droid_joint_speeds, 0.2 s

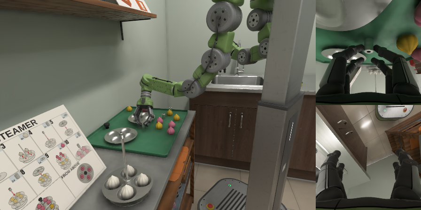R joints 24 -33 92 59 105 165 -9, 410 -342 212, 0 0 -100, 0 100 0, 126, tips 18 -74 147, 18 74 147, -18 74 147, -18 -74 147. L joints 8 9 18 69 89 143 142, 433 385 41, -34 49 -80, -83 -56 0, 20, tips 18 18 147, 18 -17 147, -18 -18 147, -18 15 146. Torso joints 761. Base. Camera -345 974 490, 70 -63 -33, -69 -73 -5

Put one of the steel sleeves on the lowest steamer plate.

[0.00, 0.00, 0.00, 0.00, 0.00, 0.00, 0.00, 0.00, 0.000, 0.000, 0.000, 0.000, 0.000, 0.000, 0.000, 0.000, 0.000, 0.000, 0.000, 0.000, 0.00, 0.00, 0.00, 0.00, 0.00, 0.00, 0.00, 0.96, 0.000, 0.002, -0.004, 0.000, 0.013, -0.004, 0.000, 0.007, -0.005, 0.000, -0.016, -0.005, 0.000, 0.000, 0.000, 0.00]
